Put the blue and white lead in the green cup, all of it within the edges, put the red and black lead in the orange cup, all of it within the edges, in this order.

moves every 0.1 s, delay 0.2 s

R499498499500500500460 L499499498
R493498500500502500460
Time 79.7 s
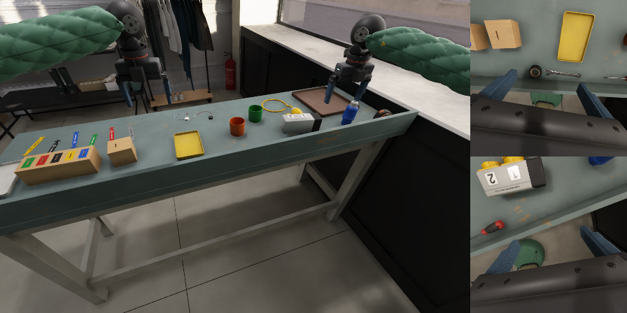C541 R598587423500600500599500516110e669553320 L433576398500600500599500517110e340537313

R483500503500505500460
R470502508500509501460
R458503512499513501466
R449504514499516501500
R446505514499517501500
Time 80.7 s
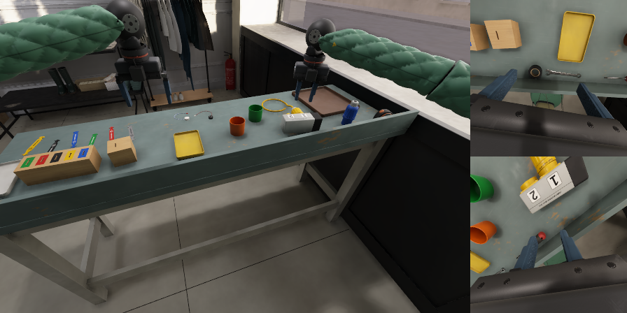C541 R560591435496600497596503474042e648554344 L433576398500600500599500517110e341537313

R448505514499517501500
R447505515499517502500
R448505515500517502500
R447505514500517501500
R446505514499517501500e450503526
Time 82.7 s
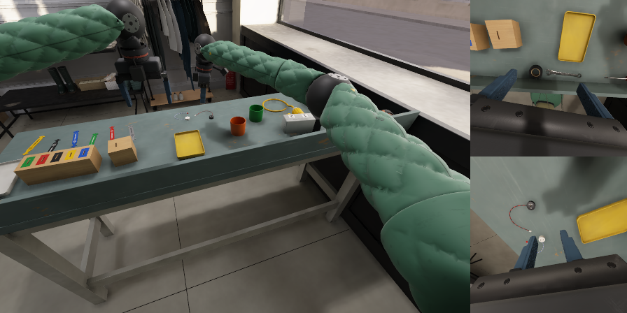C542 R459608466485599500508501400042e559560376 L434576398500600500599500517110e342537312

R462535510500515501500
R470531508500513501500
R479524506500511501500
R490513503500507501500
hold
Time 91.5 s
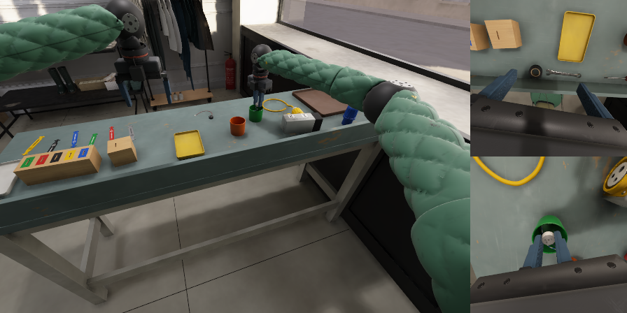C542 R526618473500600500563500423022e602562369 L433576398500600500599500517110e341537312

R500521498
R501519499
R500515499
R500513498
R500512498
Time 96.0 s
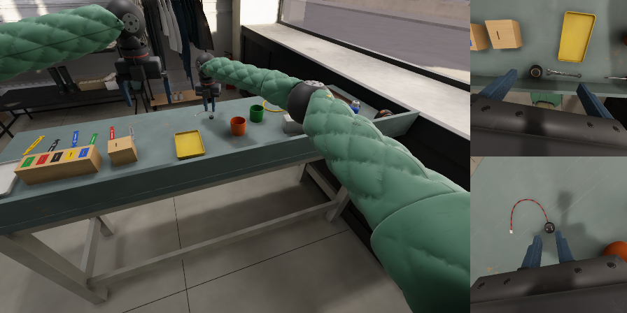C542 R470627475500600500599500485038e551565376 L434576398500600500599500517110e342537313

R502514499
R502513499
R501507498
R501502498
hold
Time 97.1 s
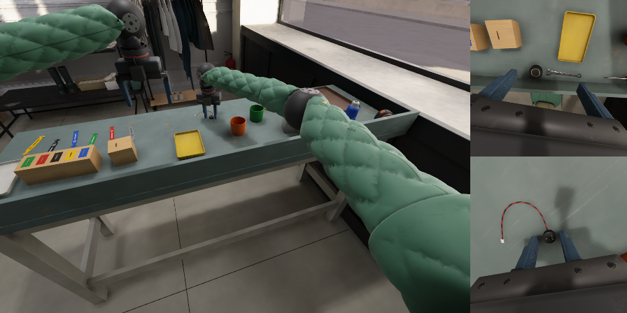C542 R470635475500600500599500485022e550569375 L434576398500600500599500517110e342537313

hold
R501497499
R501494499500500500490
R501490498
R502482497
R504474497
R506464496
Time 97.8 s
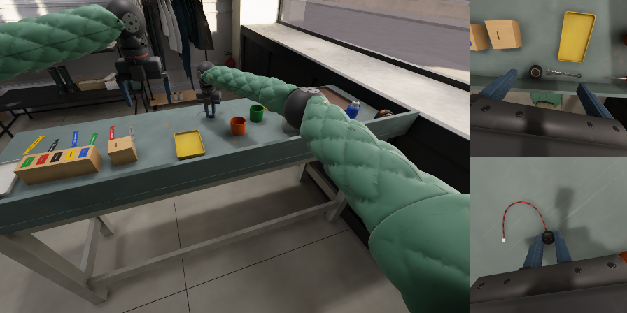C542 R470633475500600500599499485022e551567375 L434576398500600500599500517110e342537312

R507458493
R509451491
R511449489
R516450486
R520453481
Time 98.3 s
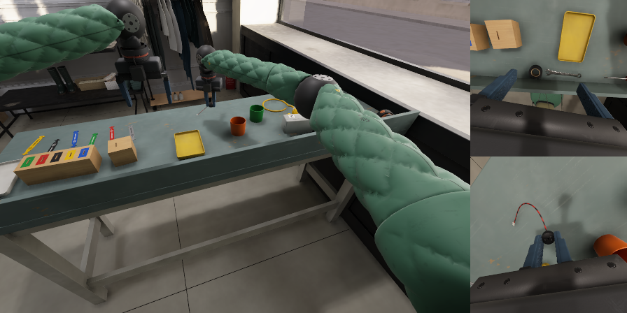C542 R473613472500600500599500485022e560556376 L434576398500600500599500517110e342537312

R526460477
R531467473
R536476469
R538484466
R540492464
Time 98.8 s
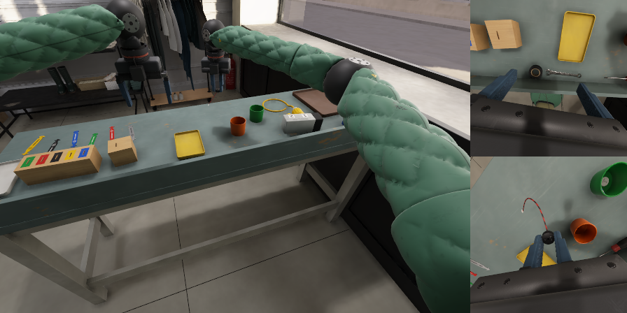C542 R485592461500600501599500485021e582549375 L434576398500600500599500517110e342537313

R542496463
R540500465
R538502467
R531503472
R525502477
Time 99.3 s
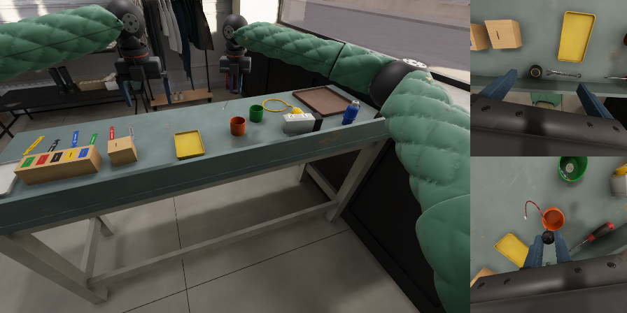C542 R504589444500600501599500485021e608550368 L433576398500600500599500517110e341537313

R517501484
R511501490
R504500494
hold
hold
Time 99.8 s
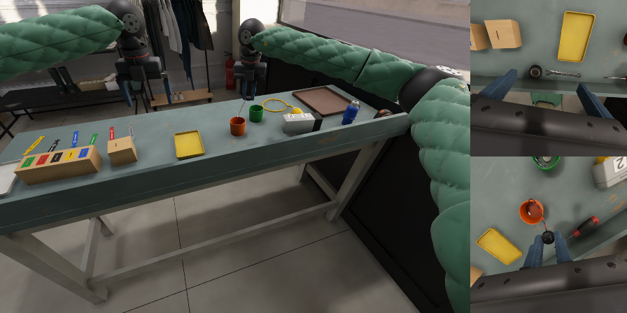C541 R514591435500600500599500485021e618551363 L433576398500600500599500517110e341537313

hold
R501498499
hold
hold
hold
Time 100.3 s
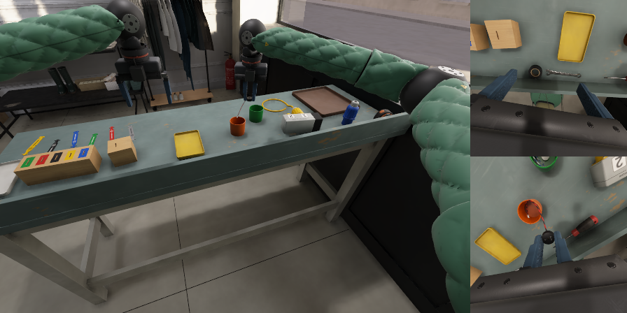C541 R514591435500600500599500485022e618551363 L433576398500600500599500517110e341537313

hold
hold
hold
hold
hold
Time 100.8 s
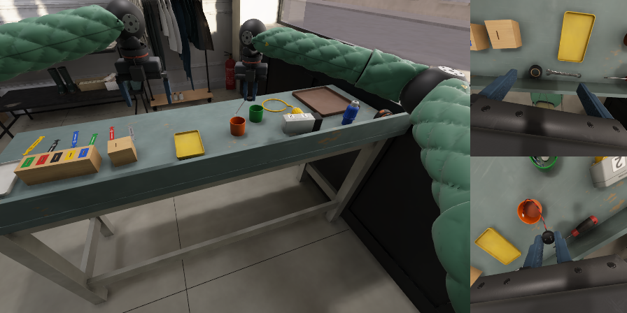C541 R514591435500600500599500485022e618551363 L433576398500600500599500517110e341537313

R500499499
hold
hold
hold
hold
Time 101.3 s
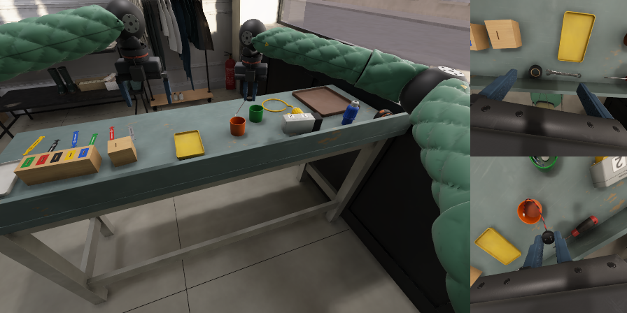C541 R514591435500600500599500485022e618551363 L433576398500600500599500517110e341537313

R500499498
R502506496
R503514493
R499521491
R494525490
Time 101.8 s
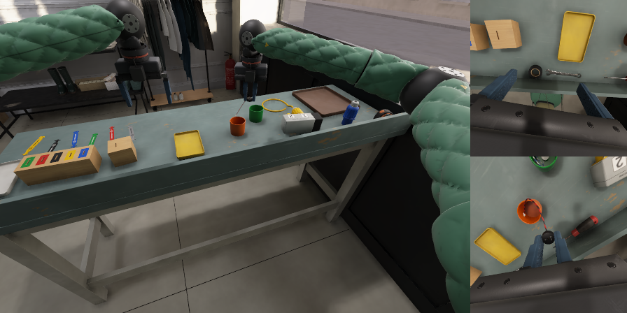C541 R515594434500600500599500485022e619553363 L433576398500600500599500517110e341537313

R490526490
R487526492
R484526497
R483523501
R483521505
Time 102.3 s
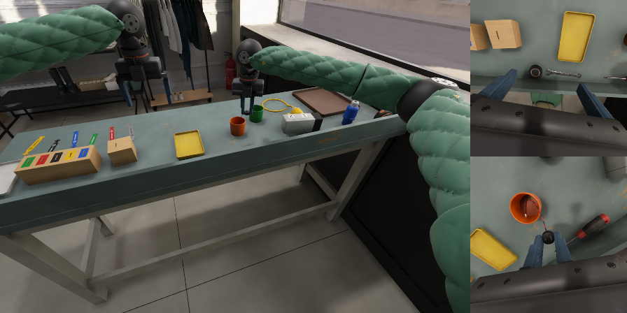C541 R510606430500600500599500485022e617559364 L433576398500600500599500517110e341537313

R484519508
R489513514
R496505520
R500501522
R501501521
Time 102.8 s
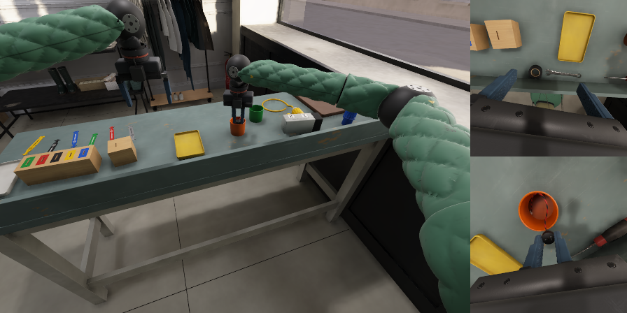C542 R503616435500600499599499485022e609563367 L433576398500600500599500517110e341537313

R501507515
R501514508
R501520503
R501521500
R501520499
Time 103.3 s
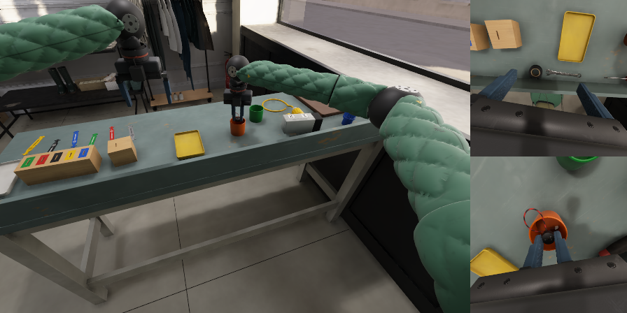C542 R503621444500600500599500485022e605566368 L433576398500600500599500517110e341537313

R501517499
R500515499
R500513499
R500507499
hold
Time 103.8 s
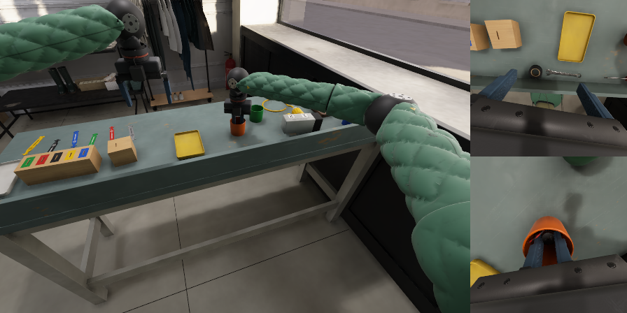C542 R503632444500600500599500485022e605570368 L433576398500600500599500517110e341537313

hold
hold
hold
hold
hold
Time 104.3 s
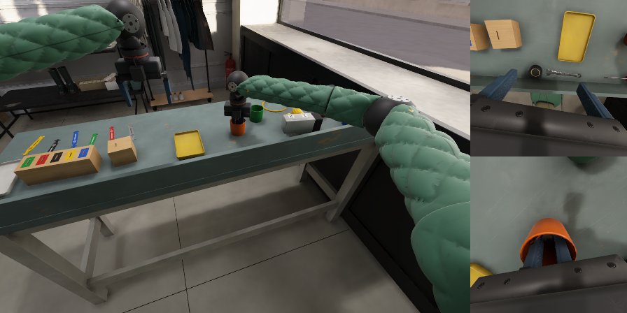C542 R503633444500600500599500485022e605571368 L434576398500600500599500517110e341537313

R500498499500500500510
R500498499500500500504
R501497499
R501491499
R501482499
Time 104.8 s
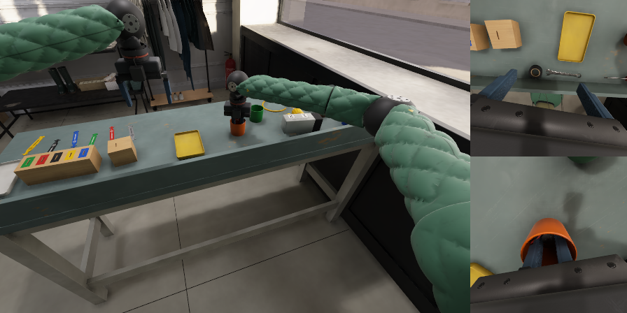C542 R503633444500600500599500485026e605571368 L433576398500600500599500517110e341537313

R500472499e494488503
R500465499
R500461499
R500462498
R500468499
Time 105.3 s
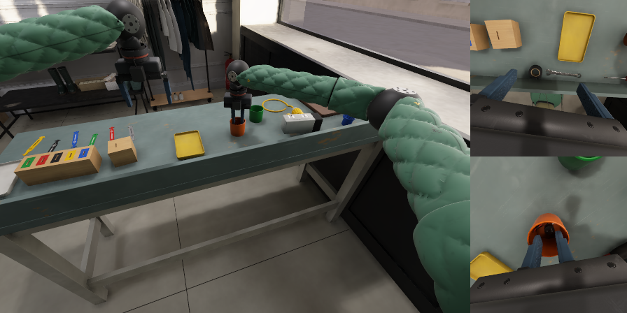C541 R503619444500600500599500485026e606564368 L433576398500600500599500517110e341537313

R501475499
R501486499
R501493499
hold
hold
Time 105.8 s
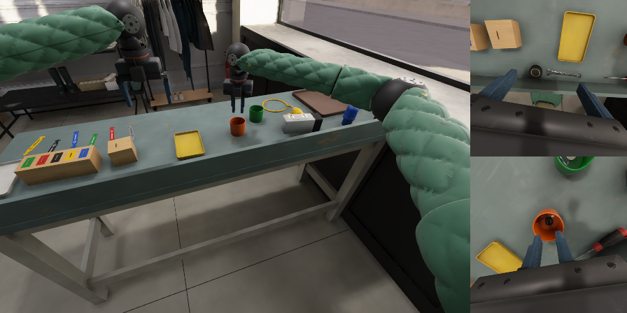C542 R503609444500600500599500485026e606559368 L433576398500600500599500517110e341537313

R500490496501500500540
R501479493501500500540
R502465490500500500540
R502458489500500500540
R502462490500500500525
R501474492
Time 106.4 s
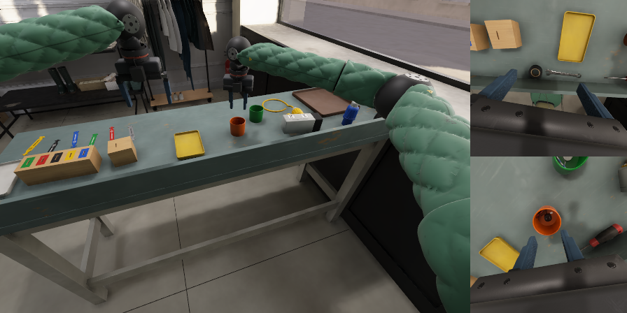C542 R504599441500600500599500485066e608554368 L433576398500600500599500517110e341537313

R501486496
hold
hold
hold
hold
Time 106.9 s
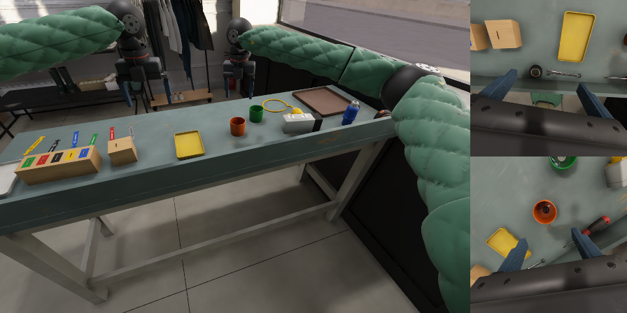C541 R504590439500600500599500485080e608551368 L433577398500600500599500517110e341538313

hold
R501498498
hold
hold
hold
hold
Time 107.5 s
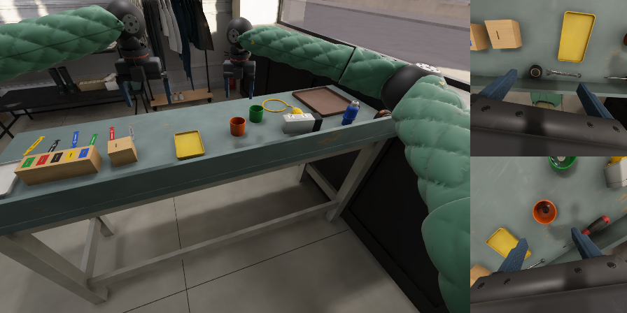C541 R504590439500600500599500485080e608551368 L433576398500600500599500517110e341537313

hold
hold
hold
hold
hold
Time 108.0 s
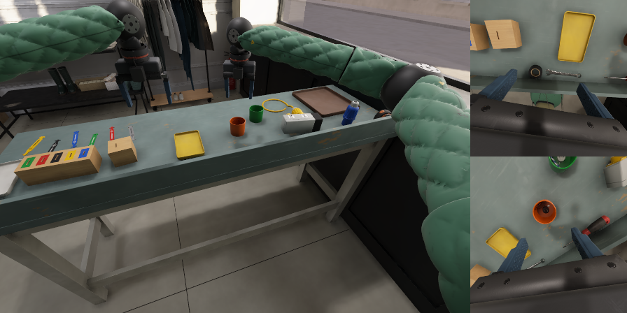C542 R504590439500600500599500485080e608551368 L433576398500600500599500517110e341537313

done
